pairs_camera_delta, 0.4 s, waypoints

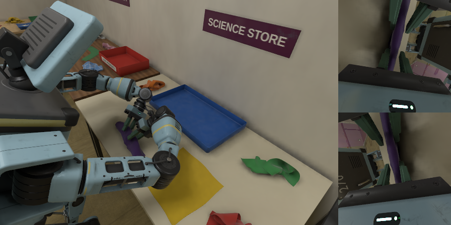R -182 128 935, -79 55 27, 53 39 75, 26. L -219 90 980, -46 88 -13, -53 -39 -75, 26. Base. Camera 714, 2 -79 -62

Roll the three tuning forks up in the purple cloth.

R: position x=+20 y=-21 z=+1 grip=+3 | L: position x=+21 y=-20 z=+0 rotation rx=+0.0 ry=+0.1 rz=+0.0 | base forward=+0 left=+0 turn_left=+0.0
